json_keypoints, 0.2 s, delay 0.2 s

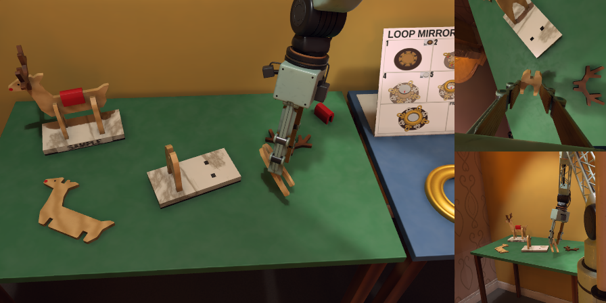R 534 -497 116, 16 27 -95, -45 -84 -32, 55. Camera 713 159 856, -5 -68 -73, -100 7 1
{"arm": {"points": [514.4, -529.3, 229.7, 550.6, -465.1, 127.7, 517.0, -528.2, 104.0]}}

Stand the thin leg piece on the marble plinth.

{"arm": {"points": [544.7, -540.8, 235.0, 587.1, -484.7, 132.3, 573.4, -546.5, 114.0]}}
